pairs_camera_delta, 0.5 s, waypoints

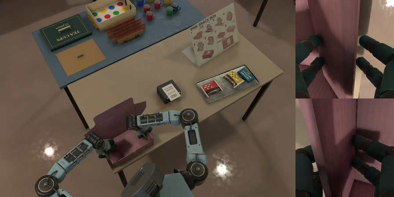R -10 202 1564, 34 33 88, -79 60 8, 6, tips 19 -6 126, 19 16 127, -19 17 127, -19 -3 128. L -229 305 1485, 19 43 88, -84 54 -8, 51, tips 18 27 131, 19 -40 131, -19 -39 131, -19 25 131. Base. Camera 2224, -2 -52 -85

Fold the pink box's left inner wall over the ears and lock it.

R: position x=+4 y=+3 z=+3 rotation rx=-11.8 ry=-16.8 rz=+10.1 grip=-6 thumb thumb_x=+0 thumb_y=+12 thumb_z=-8 index index_x=+0 index_y=-9 index_z=-2 middle middle_x=+0 middle_y=-13 middle_z=-3 ring ring_x=+0 ring_y=+30 ring_z=-27 | L: position x=-4 y=+11 z=+7 rotation rx=+2.5 ry=+3.2 rz=-2.2 grip=-21 thumb thumb_x=+0 thumb_y=-9 thumb_z=-2 index index_x=+0 index_y=+13 index_z=-1 middle middle_x=+0 middle_y=+12 middle_z=-1 ring ring_x=+0 ring_y=-11 ring_z=-2 | base forward=+0 left=+0 turn_left=+0.0
